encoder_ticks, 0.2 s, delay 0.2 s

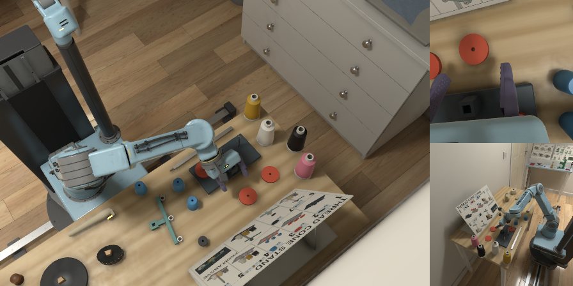R joints 3 34 75 99 -99 85 -112, 496 336 75, 63 -1 -78, -1 -100 0, 72. Torso joints 178. Base. Camera 846 40 1228, -37 28 -88, 61 79 -1
2077,2430,2896,3171,921,3012,770,72,178,0,0,2048

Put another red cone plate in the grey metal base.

2014,2478,2834,3118,868,3009,772,72,178,0,0,2048
